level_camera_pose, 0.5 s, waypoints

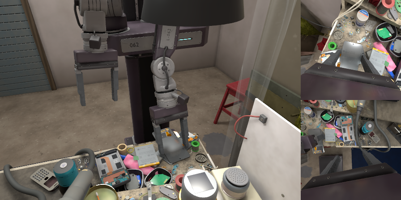R -167 312 511, -6 98 -20, -88 -15 -46, 85. L 58 484 476, 12 94 -31, -93 1 -36, 78. Camera 504, -2 53 85, 100 4 0
R458578378494598480412485454085 L515621369512594469407501464078

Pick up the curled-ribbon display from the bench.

R471599355520585451410496457085 L515621369512594469407500464078
